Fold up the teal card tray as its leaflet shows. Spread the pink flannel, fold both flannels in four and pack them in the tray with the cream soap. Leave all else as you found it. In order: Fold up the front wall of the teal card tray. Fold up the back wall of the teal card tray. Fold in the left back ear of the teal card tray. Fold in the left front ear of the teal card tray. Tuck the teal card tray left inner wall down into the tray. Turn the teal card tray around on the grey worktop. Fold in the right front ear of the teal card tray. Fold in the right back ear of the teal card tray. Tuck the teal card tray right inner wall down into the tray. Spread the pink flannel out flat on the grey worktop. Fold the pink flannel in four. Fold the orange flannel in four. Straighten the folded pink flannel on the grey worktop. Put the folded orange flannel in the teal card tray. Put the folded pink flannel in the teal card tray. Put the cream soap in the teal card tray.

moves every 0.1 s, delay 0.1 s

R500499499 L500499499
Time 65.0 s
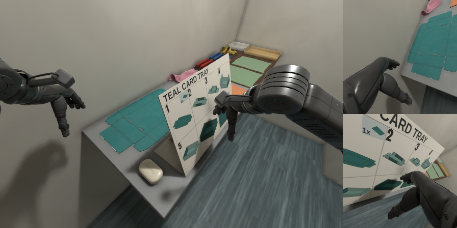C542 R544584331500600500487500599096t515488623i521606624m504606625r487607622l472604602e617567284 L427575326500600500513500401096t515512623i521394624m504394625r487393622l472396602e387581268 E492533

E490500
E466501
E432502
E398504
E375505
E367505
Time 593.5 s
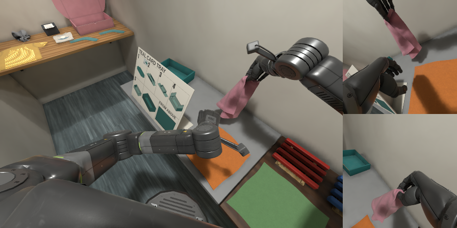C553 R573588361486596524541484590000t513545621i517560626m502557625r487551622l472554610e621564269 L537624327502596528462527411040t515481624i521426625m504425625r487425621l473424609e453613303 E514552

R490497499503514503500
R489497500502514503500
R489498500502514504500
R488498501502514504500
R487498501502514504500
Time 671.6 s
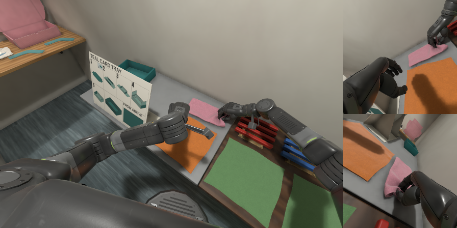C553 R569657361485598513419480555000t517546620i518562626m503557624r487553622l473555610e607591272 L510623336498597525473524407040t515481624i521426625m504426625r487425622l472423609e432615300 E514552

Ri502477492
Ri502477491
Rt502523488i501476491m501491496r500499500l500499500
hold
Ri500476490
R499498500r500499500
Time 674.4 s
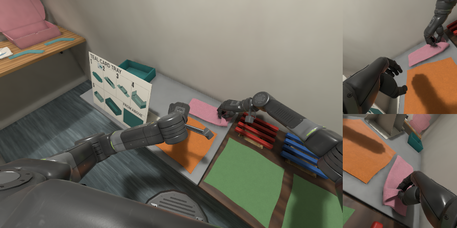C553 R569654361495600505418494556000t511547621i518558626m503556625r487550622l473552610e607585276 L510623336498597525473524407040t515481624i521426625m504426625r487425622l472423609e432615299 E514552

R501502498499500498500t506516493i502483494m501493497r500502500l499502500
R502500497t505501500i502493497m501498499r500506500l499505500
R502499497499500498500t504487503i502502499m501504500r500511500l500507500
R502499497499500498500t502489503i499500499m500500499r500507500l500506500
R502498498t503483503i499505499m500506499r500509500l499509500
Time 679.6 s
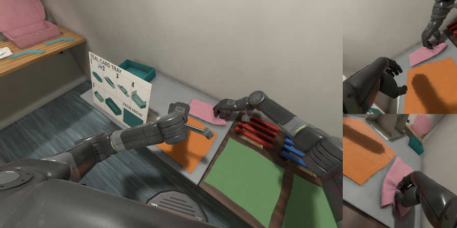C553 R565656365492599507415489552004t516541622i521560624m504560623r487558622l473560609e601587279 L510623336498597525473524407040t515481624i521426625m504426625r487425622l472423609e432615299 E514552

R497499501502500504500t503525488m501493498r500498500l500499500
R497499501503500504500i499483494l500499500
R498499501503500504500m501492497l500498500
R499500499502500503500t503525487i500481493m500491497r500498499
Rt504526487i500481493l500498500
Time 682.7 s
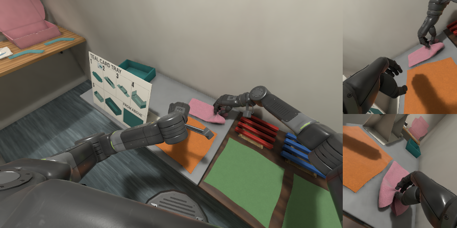C553 R563649367490599508415488552000t516542623i519559626m504556625r487550622l473553609e603584280 L510623336498597525473524407040t515481624i521426625m504426625r487425622l472423609e432615299 E514552

R496489501i503478491
R496490501
R495490502501500501500
R495490501
R495490502
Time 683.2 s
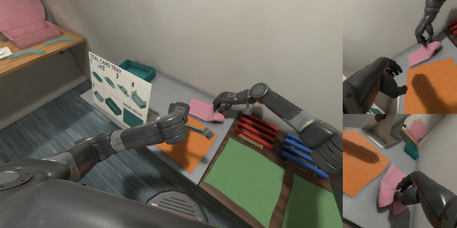C553 R561645367489599509416485552000t519542623i522559626m504555625r487550622l473552609e604583280 L510623336498597525473524407040t515481624i521426625m504426625r487425622l472423609e432615299 E514552

R494491502
R495493502500501501500t501530484
R496494502
R497496501
R498498500501500500500m501491496
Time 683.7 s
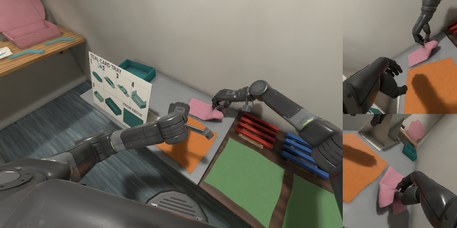C553 R559642369487599509416484552000t519542623i522559626m504555625r487550622l473552609e604582280 L510623336498597525473524407040t515481624i521426625m504426625r487425622l472423609e432615299 E514552

hold
hold
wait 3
R498497500
R496495501
R494493502
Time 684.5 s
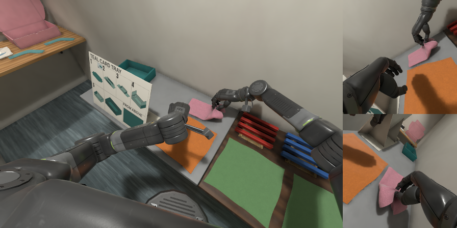C553 R559641369487599510416484552000t519542623i522559626m505555625r487550622l473552609e604582280 L510623336498597525473524407040t515481624i521426625m504426625r487425622l472423609e432615299 E514552

R492492503501500501500
R491492504
R490493504
R491494504500501501500
R491495504
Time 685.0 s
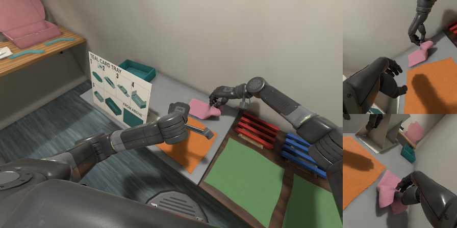C553 R555638371486598511416483552000t519542623i522559626m505555625r487550622l473552609e602581282 L510623336498597525473524407040t515481624i521426625m504426625r487425622l472423609e432615299 E514552

R491495505501501501500
R491495505501501501500e495496505
R492496504
R494497503
R496499501
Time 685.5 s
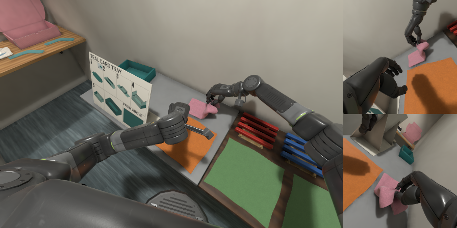C553 R551637374485598512418481553000t519542623i522559626m505555625r487550622l473552609e600580284 L510623336498597525473524407040t515481624i521426625m504426625r487425622l472423609e432615299 E514552

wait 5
R500499499
hold
hold
hold
hold
R497499500
R495499502
R491500504501501501500
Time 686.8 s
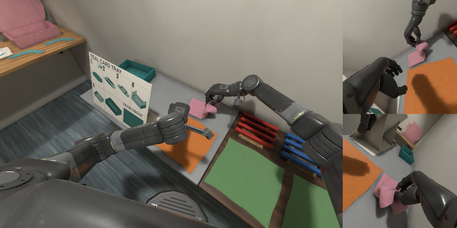C553 R550637374485598512418481553000t519542623i522559626m505555625r487550622l473552609e599580285 L510623336498597525473524407040t515481624i521426625m504426625r487425622l472423609e432615299 E514552

R489501505
R488503506
R489502506
R489503506501500501500
R490503505
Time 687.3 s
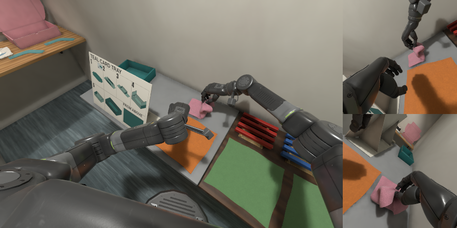C553 R545638377484598513418480554000t519542623i522559626m505555625r487550622l473552609e595581287 L510623336498597525473524407040t515481624i521426625m504426625r487425622l472423609e432615299 E514552

R489505505501500501500
R490505506501500501500
R490507506501500502500
R491507505502500502500
R491508504
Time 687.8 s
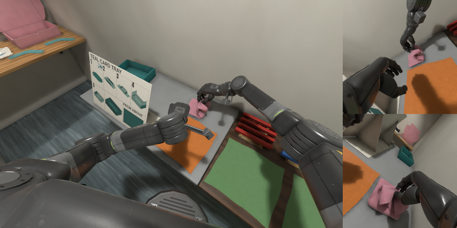C553 R540642380481597514419477554000t519542623i522559626m505555625r487550622l473552609e588583290 L510623336498597525473524407040t515481624i521426625m504426625r487425622l472423609e432615299 E514552

R491508504
R492509504
R493509503
R495508502
R496506501
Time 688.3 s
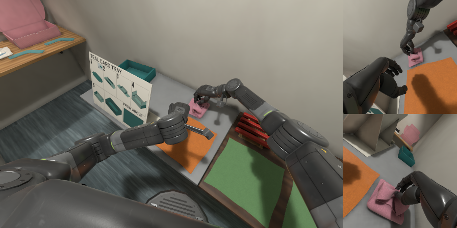C553 R537646383481597515419476553000t519542623i522559626m505555625r487550622l473552609e581586292 L510623336498597525473524407040t515481624i521426625m504426625r487425622l472423609e432615299 E514552

hold
hold
hold
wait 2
R499499500t501527486i498479492m500491496r500501500
R498498501t499514494i498487495m500496498r500504500l499503500
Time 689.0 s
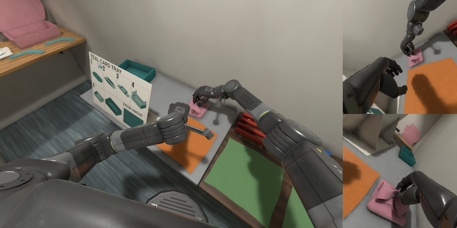C553 R536648383481597515419476553000t519542623i522559626m505555625r487550622l473552609e579586292 L510623336498597525473524407040t515481624i521426625m504426625r487425622l472423609e432615299 E514552

R497498501t497497500i498498499m499503500r500509500l500506500
R497497501t496494501i497499499m500503500r500507500
R496498501t496488501i499504499m500509500r500509500l500509500
R496497501t497493501i500500499m500504500r500503500l500505500
R497497501t498490500i500506499m500507500r500507500l500508500
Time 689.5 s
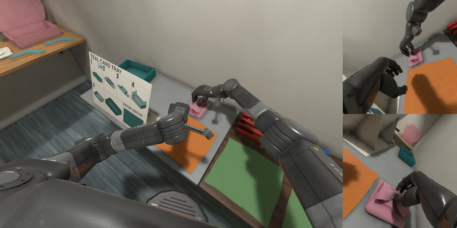C553 R534647384481597515419476553012t515533624i521560625m504561625r487560621l473561609e577586293 L510623336498597525473524407040t515481624i521426625m504426625r487425622l472423609e432615299 E514552

R498497501t500497500i500502500m500502500r500503500l500504500
R497496501t500494500i500507500m500506500r500508500l500508500
R497496500t501499500i500503500m500502500r500503500l500504500
R497494500t500496500i500506500m500505500r500506500l500506500
R498494500
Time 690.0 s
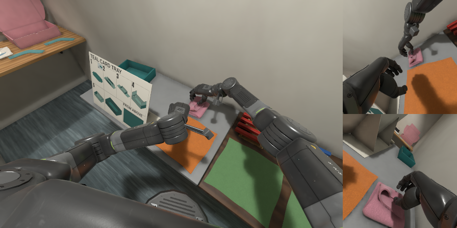C553 R533646385481597515419476553025t515527624i521566625m504567625r487567621l473570609e575585294 L510623336498597525473524407040t515481624i521426625m504426625r487425622l472423609e432615299 E514552

R499492500t500497500
R500492499
R501489498
R501487498
R501485498
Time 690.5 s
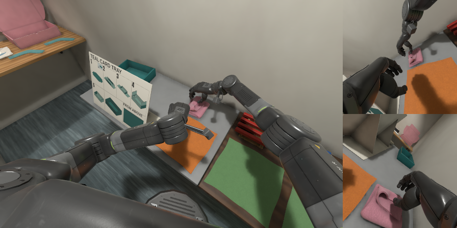C553 R533643385481597515419476553031t515524624i521570625m504570625r487571621l473573609e577584294 L510623336498597525473524407040t515481624i521426625m504426625r487425622l472423609e432615299 E514552

R500485498e509492501
R500485498e509491502
R501485499
R500487499
R500490499
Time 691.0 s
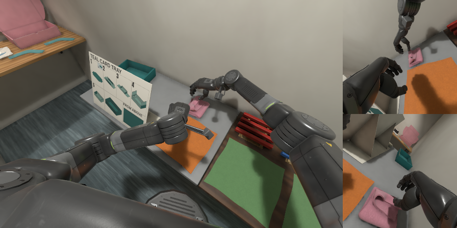C553 R533636385481597515419476553031t515524624i521570625m504570625r487571621l473573609e582580294 L510623336498597525473524407040t515481624i521426625m504426625r487425622l472423609e432615299 E514552

hold
R500497499
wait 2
R501499497500500501500t500499500i500501500m500501500r500501500l500501500
R502499496501500502500t500497500i500503500m500503500r500503500l500503500
R504500494502500503500t500496500i500503500m500503500
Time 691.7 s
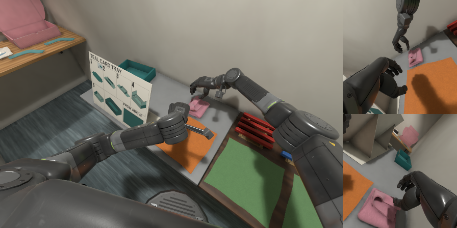C553 R533634385481597515419475553031t515524624i521570625m504570625r487571621l473573609e583580294 L510623336498597525473524407040t515481624i521426625m504426625r487425622l472423609e432615299 E514552

R506500493503500503500t500497500
R507501492502500503500t500496500i500503500m500504500r500503500l500504500
R506501492502499504500m500503500l500503500
R505501493503499504500t501495500i500505500m500505500r500505500l500505500
R505502492503500504500t501498500i500502500m500502500r500502500l500502500
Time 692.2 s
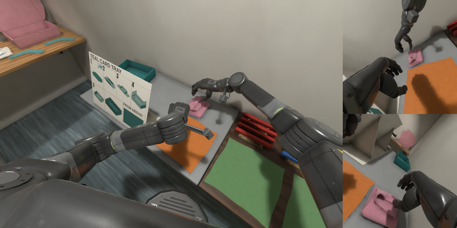C553 R536635382476595518420470552041t514519624i521575625m504575625r487575622l473578609e588583290 L510623336498597525473524407040t515481624i521426625m504426625r487425622l472423609e432615299 E514552

R506500492503500504500t500495500i500505500m500505500r500505500l500505500
R506501492502500504500t500498500i500502500m500502500r500502500l500502500
R506501492502500504500t500494500i500506500m500505500r500506500l500504500
R505501492502500504500t500498500i500502500m500502500r500502500l499501500
R505501492503500503500t500494500i500506500m500505500r500506500l500502500
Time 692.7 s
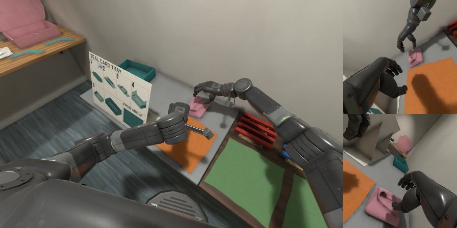C553 R538636379469592522423462551051t515514624i521580625m504580625r487581622l473583609e593587285 L510623336498597525473524407040t515481624i521426625m504426625r487425622l472423609e432615299 E514552

R506500493503500503500t500498500i500502500m500502500r500502500l500502500
R505501493502500504500t500494500i500506500m500506500r501506500l500507500
R506501493502500504500t500498500i500501500m500502500r501502500l500503500
R504501493502500503500t500495500i500504500m500505500r500504500l500504499
R503500495502500502500
